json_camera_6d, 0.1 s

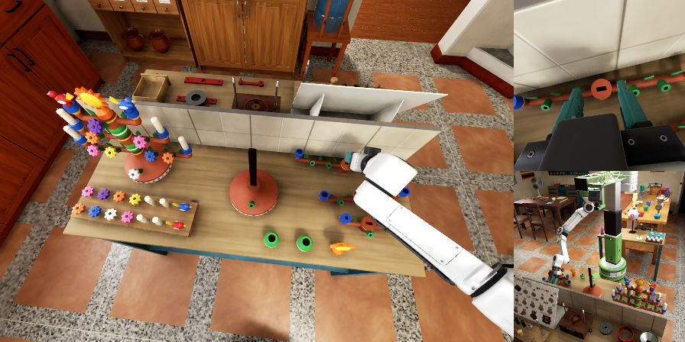R 327 -42 700, 12 -22 97, 98 16 -8, 50. Base. Head 20 63. Camera 719, 0 -45 -89
{"arm": {"position": [0.327, -0.042, 0.700], "rotation": [0.135, -0.964, -0.230, 0.984, 0.157, -0.083], "gripper": 0.050}, "base": [0.000, 0.000, 0.000], "head": [0.352, 1.100]}

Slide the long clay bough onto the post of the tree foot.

{"arm": {"position": [0.327, -0.041, 0.708], "rotation": [0.134, -0.964, -0.230, 0.984, 0.157, -0.083], "gripper": 0.051}, "base": [0.000, 0.000, 0.000], "head": [0.353, 1.099]}
